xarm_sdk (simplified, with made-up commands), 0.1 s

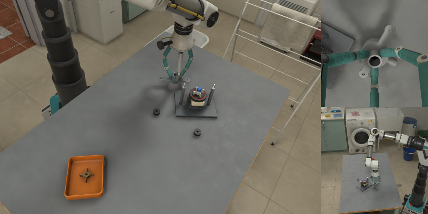R 402 -430 50, 0 0 -100, 35 94 0, 22, tips 0 -17 199, 16 9 200, -14 8 200. Base. Camera 64 -1062 706, 27 59 -76, 94 -34 7
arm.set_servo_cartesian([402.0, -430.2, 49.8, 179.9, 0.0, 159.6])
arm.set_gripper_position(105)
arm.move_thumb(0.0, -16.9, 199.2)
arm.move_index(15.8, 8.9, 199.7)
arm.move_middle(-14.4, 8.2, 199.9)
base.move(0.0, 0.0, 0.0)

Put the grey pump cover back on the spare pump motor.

arm.set_servo_cartesian([401.9, -430.2, 49.6, 180.0, 0.0, 159.6])
arm.set_gripper_position(26)
arm.move_thumb(0.0, -8.3, 196.9)
arm.move_index(5.5, 3.5, 195.9)
arm.move_middle(-6.4, 4.2, 196.9)
base.move(0.0, -0.1, 0.0)
